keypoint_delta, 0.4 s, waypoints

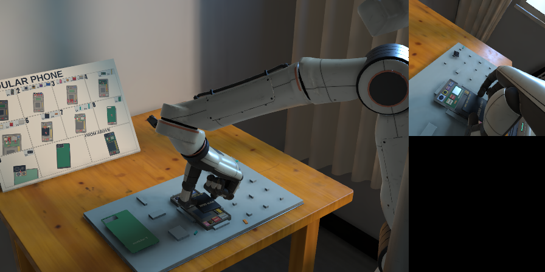R -1 711 1037, -16 99 2, 78 12 61, 29, tips 24 32 156, 24 99 156, 9 64 89, -15 61 80, -31 59 73. Camera 1511, 0 45 89, 100 0 0

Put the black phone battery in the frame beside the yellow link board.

R499502501515502509490498490t500506498i501495498m500500500r501500500l501499501
